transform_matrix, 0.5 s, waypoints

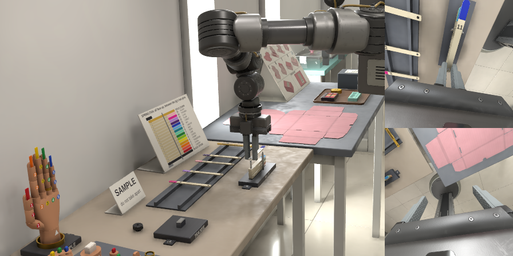R 356 -151 296, 0 0 -100, 0 -100 0, 110. L 394 314 85, 0 0 -100, -97 -24 0, 11. Camera -531 1737 665, 60 -75 -28, -79 -61 -6
right matrix: 1.000 0.000 0.000 0.356 0.000 -1.000 0.001 -0.151 0.000 -0.001 -1.000 0.296; gripper: 0.110
left matrix: 0.235 -0.972 0.000 0.394 -0.972 -0.235 0.001 0.314 -0.001 0.000 -1.000 0.085; gripper: 0.011

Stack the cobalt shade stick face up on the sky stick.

right matrix: 1.000 -0.001 0.000 0.356 -0.001 -1.000 0.001 -0.151 0.000 -0.001 -1.000 0.296
left matrix: 0.237 -0.972 0.000 0.395 -0.972 -0.237 0.001 0.314 -0.001 0.000 -1.000 0.077; gripper: 0.000
